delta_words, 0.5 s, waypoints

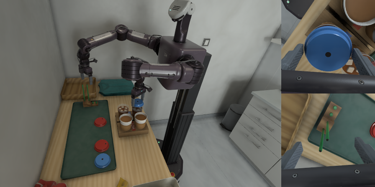R -366 594 1031, 1 100 0, 76 -1 -65, 100. L 37 664 895, 0 100 0, -65 0 -76, 93. Base. Camera 838, 5 55 83, 100 -9 0

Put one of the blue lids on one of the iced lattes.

R right 0 close 40 L down 21 away 1 close 2 B500501500
